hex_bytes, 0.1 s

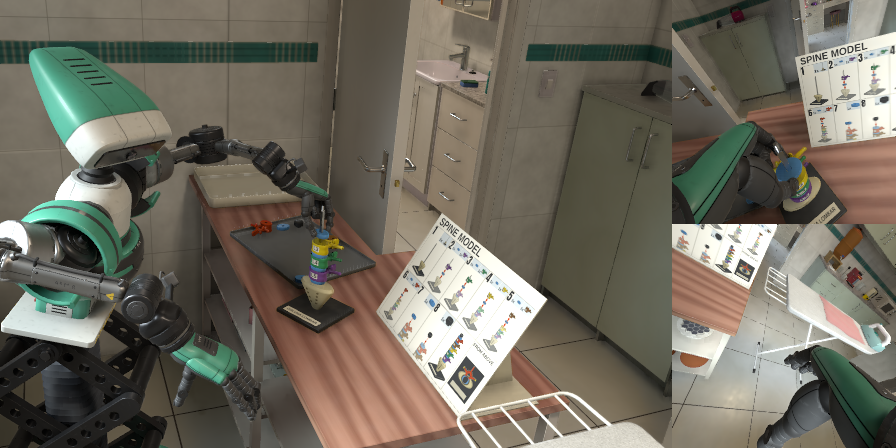R -139 731 890, 0 100 0, 100 0 2, 96, tips 15 -12 123, 21 106 124, 4 106 125, -13 107 122, -28 104 102. L 14 720 1543, 22 93 -29, -79 0 -62, 15, tips 16 -26 125, 15 -69 126, 7 -44 67, -10 -41 60, -22 -40 54. Base. Camera 958, 3 41 91, 100 -7 0

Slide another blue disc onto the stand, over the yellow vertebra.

8008008008008008000008008008008008008008008008008008008008008008007EC7FC837800800800FE67FC8118007FC7F4800800800800800800800800800800800800800
